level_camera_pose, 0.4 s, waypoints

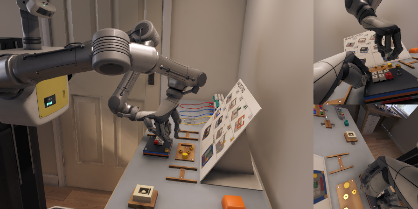R 70 401 874, 30 95 4, -84 28 -47, 14, tips 16 36 133, 25 67 135, 7 67 135, -11 43 70. L 39 445 973, 51 77 -39, -85 53 -6, 0, tips 19 -52 129, 25 -62 135, 7 -64 135, -11 -45 64. Base. Camera 481, 1 30 95, 100 -2 0
R517600469530595504416528453014t500500500i500500500m500500500r500500500 L510611493551577461415553494000t500500500i500500500m500500500r500500500 B500500500

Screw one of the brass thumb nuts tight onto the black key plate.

R523603474536593506429532438018t500497500i500501501m500501501r500500502 L510613493550578462415552494000t497508503i499503499m500504499
